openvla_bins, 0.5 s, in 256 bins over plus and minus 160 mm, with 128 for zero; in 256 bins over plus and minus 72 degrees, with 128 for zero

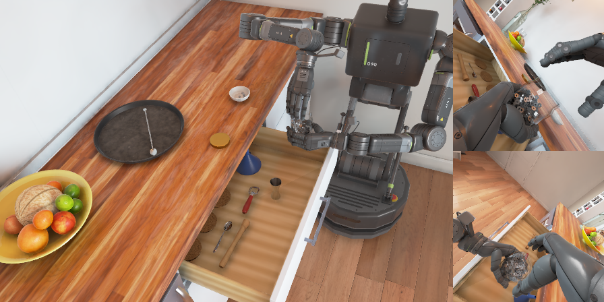R 266 -150 1349, 9 70 71, -34 69 -63, 91, tips 15 -6 125, 21 100 126, 4 100 125, -12 101 121, -28 100 105. L 257 -94 1433, -57 -55 61, 82 -46 35, 51, tips 14 -16 123, 21 -86 124, 4 -77 127, -13 -83 121, -30 -87 110. Camera 1254, -9 -69 -71

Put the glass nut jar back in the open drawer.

128 138 138 128 128 128 241 128 128 128 128 128 128 128 128 128 128 128 128 128 128 128 128 128 128 128 128 128 96 128 128 128 128 128 128 128 128 128 128 128 128 128 128 128
